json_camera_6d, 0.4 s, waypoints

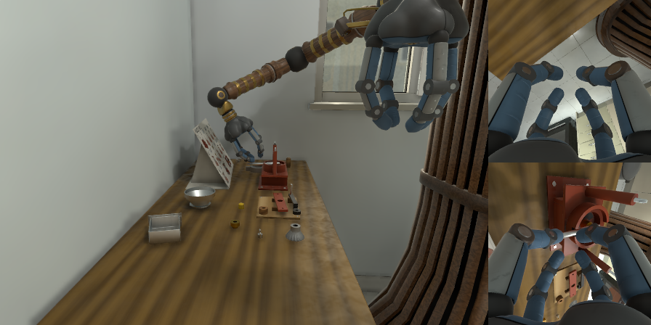R 47 -31 1346, 54 82 20, 58 -20 -79, 35, tips 0 -27 179, 28 0 179, 0 27 179, -27 0 179. L 246 -68 498, 0 97 24, -9 -24 97, 36, tips 0 28 179, 27 0 179, 0 -27 179, -27 0 179. Base. Camera 420, 0 -97 -24
{"right": {"position": [0.047, -0.031, 1.346], "rotation": [0.604, -0.542, 0.584, 0.584, -0.198, -0.787], "gripper": 0.035, "thumb": [0.000, -0.027, 0.179], "index": [0.028, 0.000, 0.179], "middle": [0.000, 0.027, 0.179], "ring": [-0.027, 0.000, 0.179]}, "left": {"position": [0.246, -0.068, 0.498], "rotation": [-0.996, 0.021, -0.085, -0.088, -0.242, 0.966], "gripper": 0.036, "thumb": [0.000, 0.028, 0.179], "index": [0.027, 0.000, 0.179], "middle": [0.000, -0.027, 0.179], "ring": [-0.027, 0.000, 0.179]}, "base": [0.000, 0.000, 0.000]}

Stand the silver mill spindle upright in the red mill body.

{"right": {"position": [0.045, 0.001, 1.358], "rotation": [0.609, -0.548, 0.573, 0.568, -0.203, -0.798], "gripper": 0.035, "thumb": [0.000, -0.028, 0.179], "index": [0.028, 0.000, 0.179], "middle": [-0.001, 0.027, 0.178], "ring": [-0.027, 0.000, 0.179]}, "left": {"position": [0.246, -0.069, 0.498], "rotation": [-0.996, 0.020, -0.086, -0.088, -0.242, 0.966], "gripper": 0.035, "thumb": [0.000, 0.027, 0.179], "index": [0.027, 0.000, 0.179], "middle": [0.000, -0.027, 0.179], "ring": [-0.027, 0.000, 0.179]}, "base": [0.000, 0.000, 0.000]}
